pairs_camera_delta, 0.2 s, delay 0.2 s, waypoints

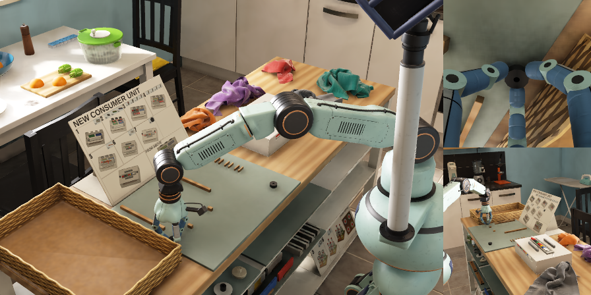R -141 262 1523, 0 84 55, -64 42 -65, 22, tips 0 -19 146, 16 9 147, -16 10 147. Base. Camera 1074, 0 -84 -54

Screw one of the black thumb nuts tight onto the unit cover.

position x=+0 y=-4 z=-3 grip=-16 thumb thumb_x=+0 thumb_y=+8 thumb_z=-4 index index_x=-11 index_y=-6 index_z=-6 middle middle_x=+11 middle_y=-6 middle_z=-6 | base forward=+0 left=+0 turn_left=+0.0
